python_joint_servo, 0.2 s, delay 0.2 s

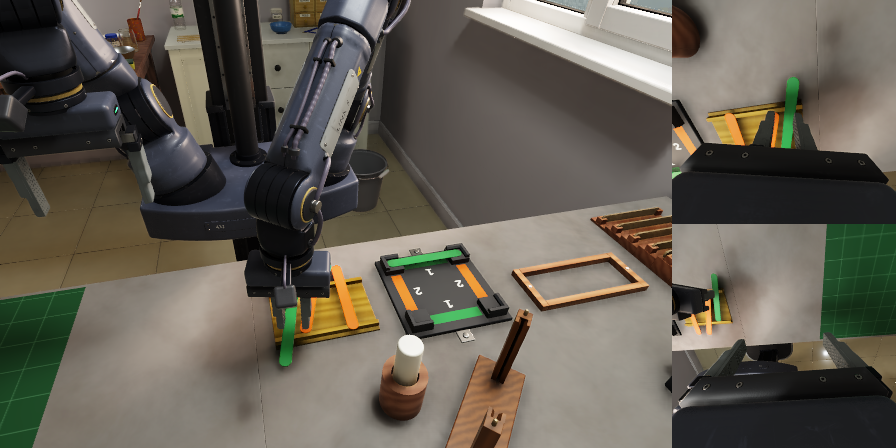R joints -3 10 14 98 -22 79 23, 401 -195 265, 0 0 -100, 0 -100 0, 110. L joints -24 48 -1 93 -24 50 26, 471 26 55, 0 0 -100, -25 -97 0, 26. Torso joints 482. Base. Camera 874 -11 547, -77 19 -61, 24 97 1
right.servo_j([-0.057, 0.168, 0.245, 1.718, -0.382, 1.383, 0.397])
right.gripper.move(0.110)
left.servo_j([-0.420, 0.837, -0.009, 1.623, -0.412, 0.870, 0.457])
left.gripper.move(0.026)
torso.move(0.482)
base.move(0.000, 0.000, 0.000)

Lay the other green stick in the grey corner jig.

right.servo_j([-0.057, 0.168, 0.245, 1.718, -0.381, 1.383, 0.396])
left.servo_j([-0.437, 0.866, -0.008, 1.583, -0.404, 0.882, 0.479])
